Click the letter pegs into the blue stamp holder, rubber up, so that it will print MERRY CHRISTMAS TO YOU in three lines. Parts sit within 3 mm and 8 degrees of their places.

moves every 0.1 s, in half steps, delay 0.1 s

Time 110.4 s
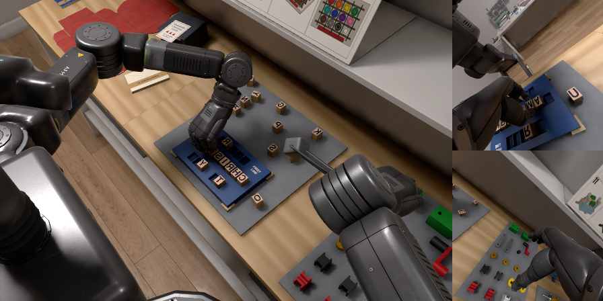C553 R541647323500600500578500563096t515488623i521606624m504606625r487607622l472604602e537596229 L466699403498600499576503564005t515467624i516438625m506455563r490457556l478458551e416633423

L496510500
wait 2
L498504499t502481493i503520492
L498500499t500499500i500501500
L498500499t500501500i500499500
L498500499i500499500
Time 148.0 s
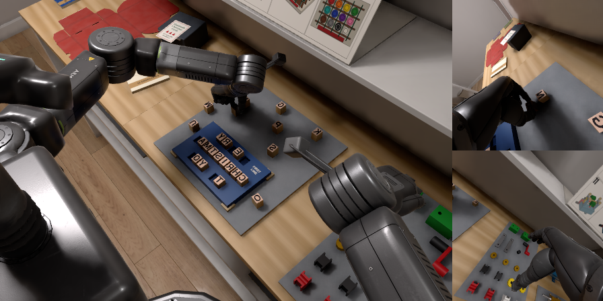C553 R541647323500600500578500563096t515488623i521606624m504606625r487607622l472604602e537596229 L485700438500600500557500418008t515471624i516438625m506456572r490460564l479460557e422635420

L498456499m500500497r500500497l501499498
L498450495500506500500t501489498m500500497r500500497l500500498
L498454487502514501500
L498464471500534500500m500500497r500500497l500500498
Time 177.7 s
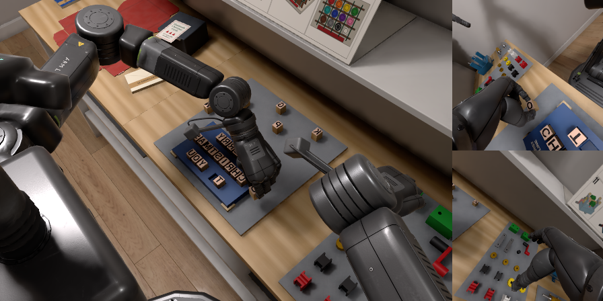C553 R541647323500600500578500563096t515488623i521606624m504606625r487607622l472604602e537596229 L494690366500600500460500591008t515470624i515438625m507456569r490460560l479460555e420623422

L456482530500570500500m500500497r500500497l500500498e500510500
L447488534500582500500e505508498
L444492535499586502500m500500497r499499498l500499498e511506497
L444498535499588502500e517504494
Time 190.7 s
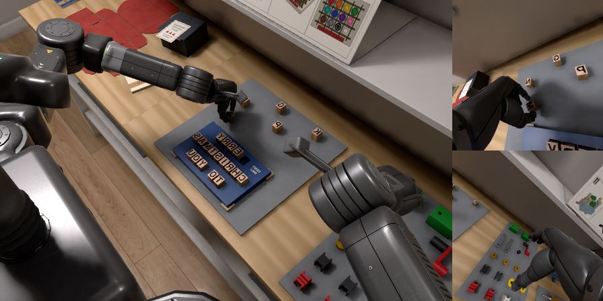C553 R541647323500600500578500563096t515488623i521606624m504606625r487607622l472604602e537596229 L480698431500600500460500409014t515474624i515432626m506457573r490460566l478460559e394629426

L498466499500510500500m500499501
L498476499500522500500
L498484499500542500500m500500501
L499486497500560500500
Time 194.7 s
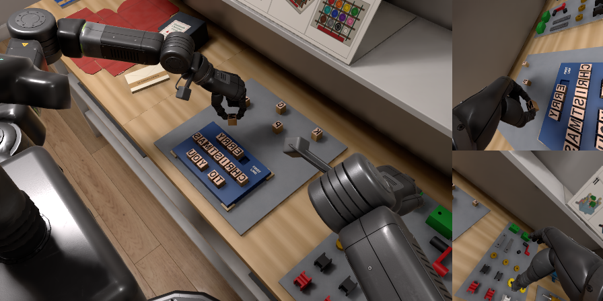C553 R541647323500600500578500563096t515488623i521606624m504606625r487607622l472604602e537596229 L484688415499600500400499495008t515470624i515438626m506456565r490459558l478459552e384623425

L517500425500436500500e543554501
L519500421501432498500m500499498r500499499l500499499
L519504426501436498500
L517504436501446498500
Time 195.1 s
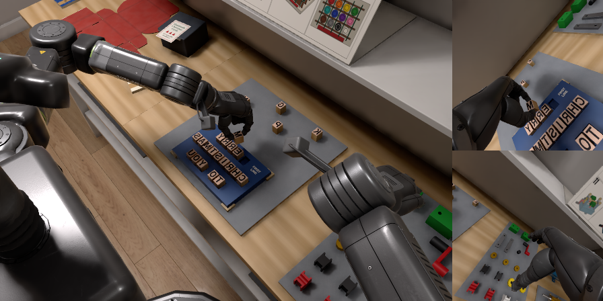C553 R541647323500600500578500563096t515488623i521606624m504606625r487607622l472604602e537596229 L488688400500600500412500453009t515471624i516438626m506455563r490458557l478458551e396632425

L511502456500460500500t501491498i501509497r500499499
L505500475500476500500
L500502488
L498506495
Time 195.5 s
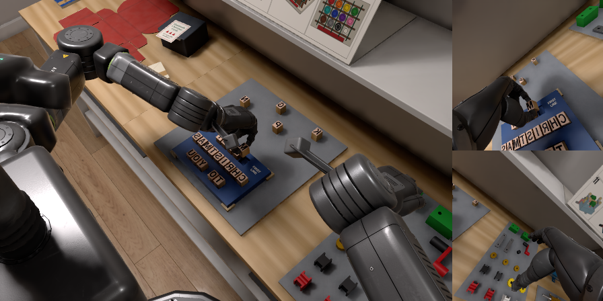C553 R541647323500600500578500563096t515488623i521606624m504606625r487607622l472604602e537596229 L490689393500600500422500437009t515471624i516438625m506455563r490457556l478458551e406635424

L497506498
L498504499
hold
hold
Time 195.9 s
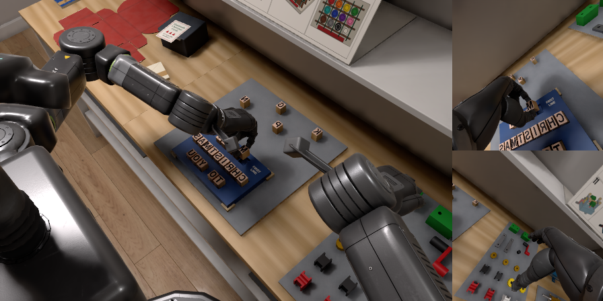C553 R541647323500600500578500563096t515488623i521606624m504606625r487607622l472604602e537596229 L489690393500600500422500437009t515471624i516438625m506455563r490457556l478458551e406635424

hold
hold
L497498501500498500500
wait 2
L497502501
L496512503499498502500
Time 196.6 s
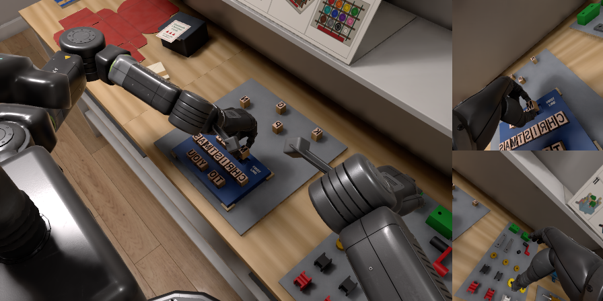C553 R541647323500600500578500563096t515488623i521606624m504606625r487607622l472604602e537596229 L489690393500600500423500436009t515471624i516438625m506455563r490457556l478458551e406635424

L495522504499496502500
L497524501
L498522499e503504499
L498514499500500500500
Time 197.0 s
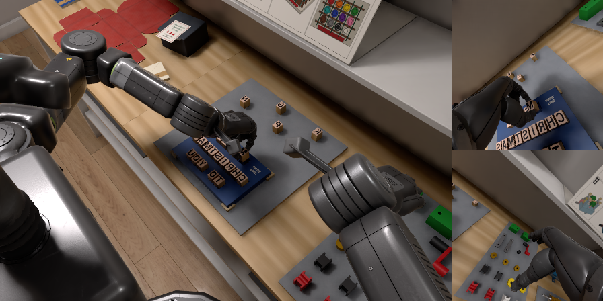C553 R541647323500600500578500563096t515488623i521606624m504606625r487607622l472604602e537596229 L489695394499600500424499435009t515471624i516438625m506455563r490457556l478458551e406637424

L500508500
hold
hold
hold
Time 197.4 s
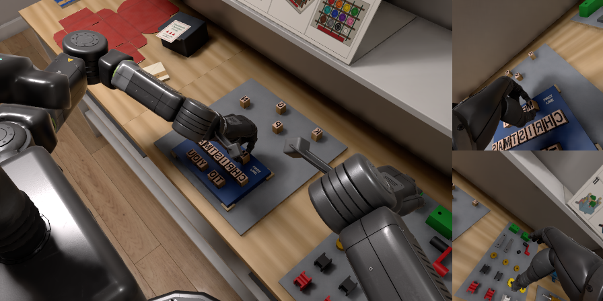C553 R541647323500600500578500563096t515488623i521606624m504606625r487607622l472604602e537596229 L489697394499600500424499435009t515471624i516439625m506455563r490457556l478458551e406637424

L498500499500498500500t502481494i502517494m500500501r500500501l501501501
Lt504469487i505528487m500500502
L500500500500498500500t505461482i507535482m500500501
L499502502i507536481
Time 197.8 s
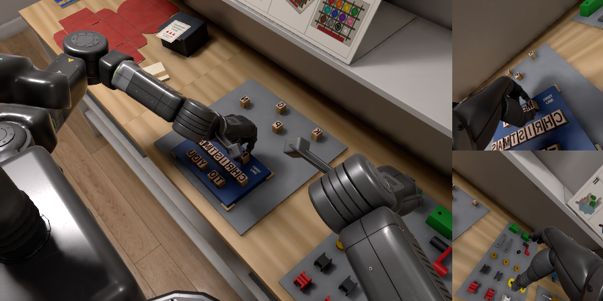C553 R541647323500600500578500563096t515488623i521606624m504606625r487607622l472604602e537596229 L489697394499600500425499434007t515469624i515439625m506455564r490458557l479459552e406638424

L497506501m500500499r499499499l500499499
L497512501
L497518501
L497520501
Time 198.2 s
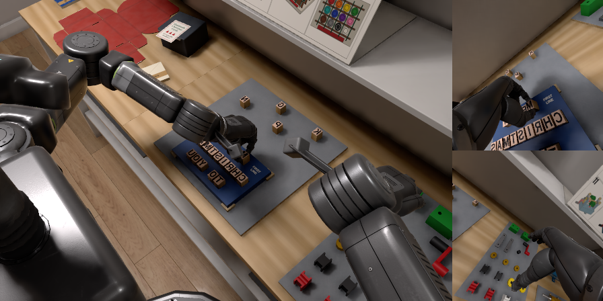C553 R541647323500600500578500563096t515488623i521606624m504606625r487607622l472604602e537596229 L489698394499600500425499434007t515469624i516439625m506455563r490457556l478458551e406638424

L497520501
L497520501
L496516503
hold
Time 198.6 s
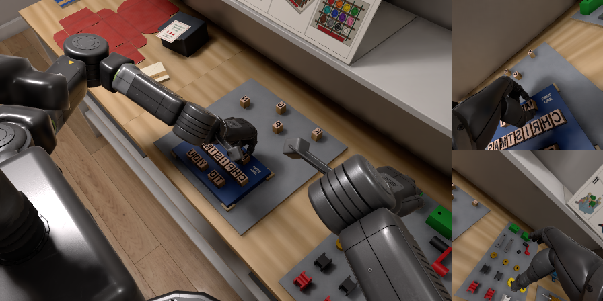C553 R541647323500600500578500563096t515488623i521606624m504606625r487607622l472604602e537596229 L489699394500600500425500434007t515469624i516439625m506455563r490457556l478458551e406639423

hold
L496508503t505471488i505527487
L497502501t501490497i501510497
L499500502t500501500i501500500
Lt500501500i501499500
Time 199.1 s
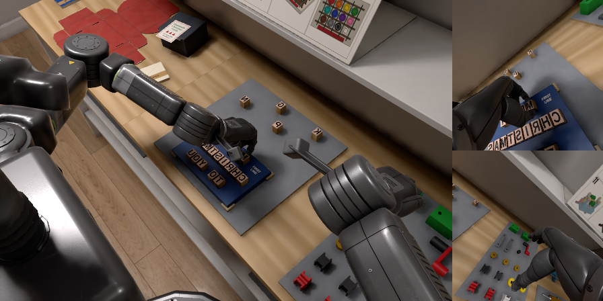C553 R541647323500600500578500563096t515488623i521606624m504606625r487607622l472604602e537596229 L489699394499600500425499434008t515470624i516439625m506455563r490457556l478458551e406639423

Lt500501500i500498500
L498498499t500501500i500498500
L498478499t500503500i500496500
L498456499
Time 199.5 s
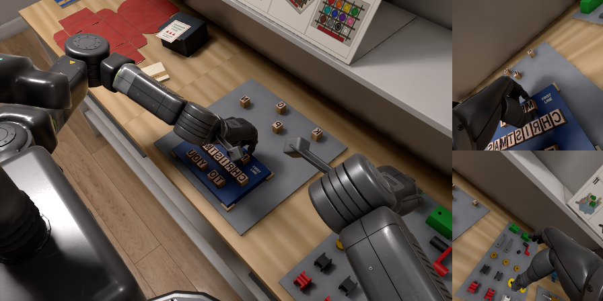C553 R541647323500600500578500563096t515488623i521606624m504606625r487607622l472604602e537596229 L489699394499600499425499434012t515473624i516436625m506455563r490457556l478458551e407639424

L498432499t500507500i499492500m500501505r500502503l501502502
L498420499t500509500i499489500m500502507r500501503l500501503e501456507
L498412499m500502508r500502507l501502506
L498414499m500500506r500500504l500501503
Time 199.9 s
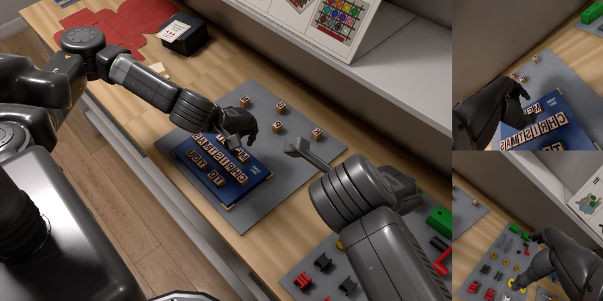C553 R541647323500600500578500563096t515488623i521606624m504606625r487607622l472604602e537596229 L489685394499600500425499434024t514480624i515427625m506457568r490458559l478459553e406631425

L498422499m500499504r500501503l501502503
L500430500r500500502l501501503
L498440499m500500502
L498452499m500500501r500500502
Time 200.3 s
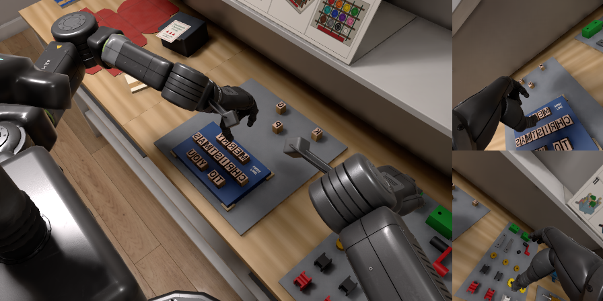C553 R541647323500600500578500563096t515488623i521606624m504606625r487607622l472604602e537596229 L489670394499600500425499434028t514483624i515423625m506456573r490459563l479461558e407625425

L498466499r500500502l500500501
L497476501
Lr500501501
hold
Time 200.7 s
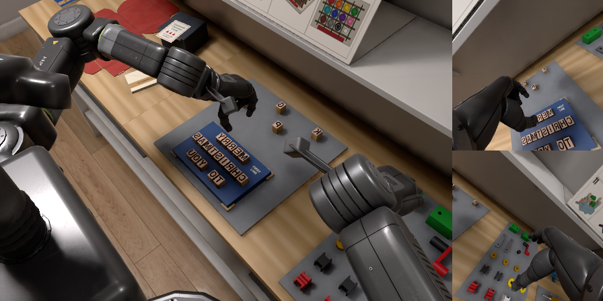C553 R541647323500600500578500563096t515488623i521606624m504606625r487607622l472604602e537596229 L489664394499600500425499434028t514484624i515423625m506457574r490459565l479461559e407622425

hold
hold
hold
hold
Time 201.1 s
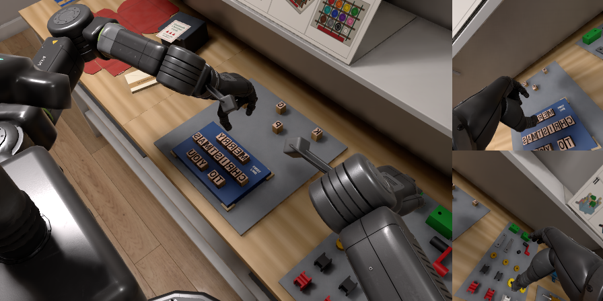C553 R541647323500600500578500563096t515488623i521606624m504606625r487607622l472604602e537596229 L489664394499600500425499434028t514484624i515423625m506457574r490460566l479461559e407622425

hold
hold
hold
hold
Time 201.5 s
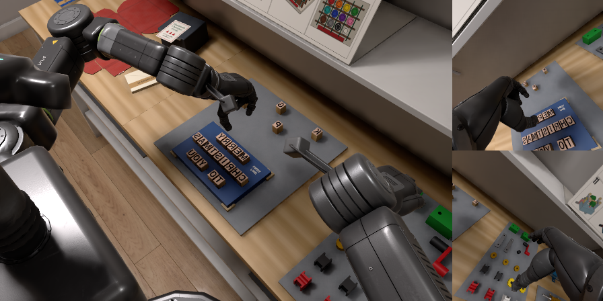C553 R541647323500600500578500563096t515488623i521606624m504606625r487607622l472604602e537596229 L489664394499600500425499434028t514484624i515423625m506457574r490460566l479461559e407622425

done
